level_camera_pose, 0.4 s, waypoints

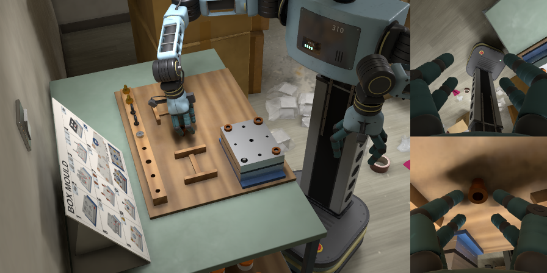R -92 987 1111, 21 98 -1, 4 0 100, 35, tips 19 -26 131, 19 26 131, -19 25 131, -19 -26 131. L 329 791 783, 0 100 1, -94 0 34, 61, tips 19 39 131, 19 -39 131, -19 -38 131, -19 38 131. Base. Camera 1037, -2 68 73, 100 4 0
R477747528521598499504500600035t500500500i500500500m500500500r500500500 L582698446500600501406500534061t500500500i500500500m500500500r500500500 B500500500

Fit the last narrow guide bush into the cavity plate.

R477747528521598499504500600019t500511500i500494499m500490500r500510500
